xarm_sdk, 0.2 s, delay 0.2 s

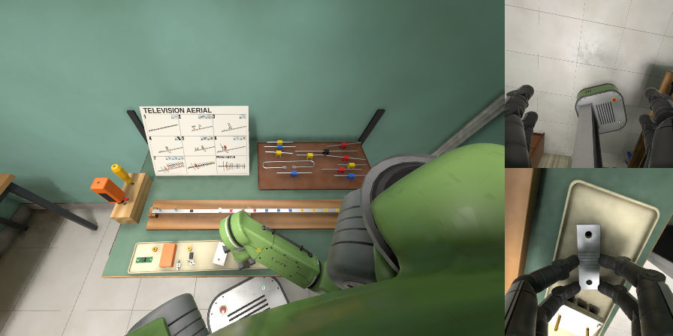R 247 -62 21, 0 0 -100, -100 7 0, 20, tips 19 -18 146, 18 19 146, -18 18 145, -18 -18 145. L 19 541 134, 0 0 -100, 96 -28 0, 126, tips 18 74 147, 18 -74 147, -18 -74 147, -18 74 147. Base. Head -25 55. Camera 96 -29 750, 52 -24 -82, -42 -91 0
right.set_servo_cartesian([246.9, -62.3, 20.9, -179.7, 0.0, -94.1])
right.set_gripper_position(137)
right.move_thumb(18.6, -17.6, 145.9)
right.move_index(18.4, 18.7, 145.7)
right.move_middle(-18.4, 18.2, 145.2)
right.move_ring(-18.4, -18.1, 145.4)
left.set_servo_cartesian([18.7, 540.8, 134.5, -179.9, -0.2, 73.7])
left.set_gripper_position(850)
left.move_thumb(18.4, 74.0, 146.6)
left.move_index(18.4, -74.1, 146.5)
left.move_middle(-18.4, -74.1, 146.5)
left.move_ring(-18.4, 74.1, 146.5)
base.move(0.0, 0.0, 0.0)
head.move(-25.0, 55.1)

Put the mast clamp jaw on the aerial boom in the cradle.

right.set_servo_cartesian([262.1, -50.8, 54.4, -179.8, 0.0, -95.6])
right.set_gripper_position(36)
right.move_thumb(18.6, -2.4, 139.4)
right.move_index(18.4, -2.8, 136.5)
right.move_middle(-18.4, -3.6, 136.4)
right.move_ring(-18.4, 2.3, 136.9)
left.set_servo_cartesian([18.5, 540.8, 134.5, -179.9, -0.2, 73.7])
base.move(-0.2, 0.1, 0.0)
